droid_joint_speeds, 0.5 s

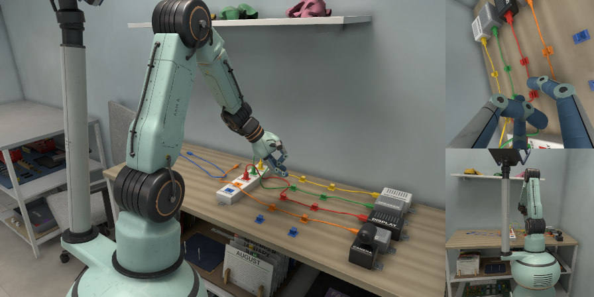R joints -4 8 127 104 -34 124, 443 -102 162, 40 -51 -77, -43 63 -64, 31, tips 0 28 103, 18 11 147, -18 11 147. Torso joints 228. Base. Camera -431 -518 622, 73 57 -37, 60 -80 -3

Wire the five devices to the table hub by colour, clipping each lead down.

[-0.44, 0.10, -0.14, -0.42, 0.24, -0.09, 0.78, 0.000, 0.000, 0.000, 0.000, 0.000, 0.000, 0.000, 0.000, 0.000, 0.000, 0.000, 0.000, 0.000]
